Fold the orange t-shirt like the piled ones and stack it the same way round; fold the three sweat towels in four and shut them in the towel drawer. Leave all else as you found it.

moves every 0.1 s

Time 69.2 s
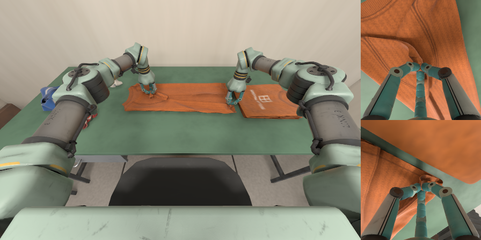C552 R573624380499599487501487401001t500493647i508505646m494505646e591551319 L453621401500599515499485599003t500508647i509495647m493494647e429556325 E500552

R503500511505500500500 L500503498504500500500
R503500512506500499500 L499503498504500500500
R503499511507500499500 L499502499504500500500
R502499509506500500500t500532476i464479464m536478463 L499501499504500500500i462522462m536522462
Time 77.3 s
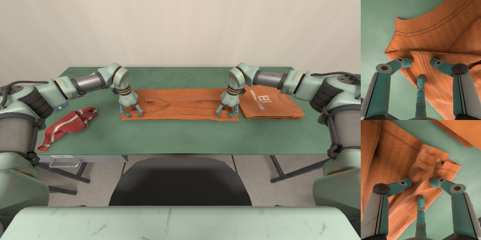C552 R561629364500600501501501400046t500470646i526516647m473516647e605553312 L435629364500600501499499600045t500530647i526485647m474485647e391559309 E500552

Li502498500
Ri501500499 Lt500500499
Rm500502500
hold
R500498498t500498500i501500500m498502500 L500498499t500502500i502497500m498498500
R500492499i501500501 L501493499
R500486499 L501486499i503498501m497497500
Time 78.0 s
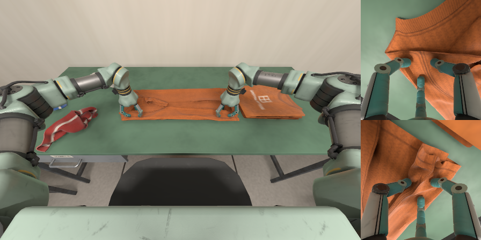C552 R561629364500600500500500400048t500468646i527516646m472516646e606553312 L435629363500600500499500600048t500531646i528483646m473484647e391559308 E500552

R499480500m499502501 L501479500
R499476500m500499500 L501475500t500500501i500501500m499500500
R499475500 L501475500i498502500m501501500
R497476500500499500500 L501476501500499500500
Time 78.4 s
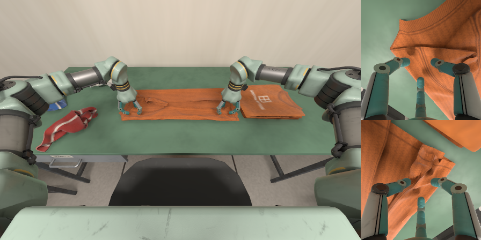C552 R561622364500600500501500400049t500468646i528516647m471517647e606549311 L435622364500600501499499600050t500532647i529483647m471483647e390555309 E500552

R493478499500498500500m501499500 L501478502500498500500m501501500
R487479498500496500500 L501480504501496500500
R479480496500496500500 L500481505502495500500
R470481495500495500500 L499481508502495500500
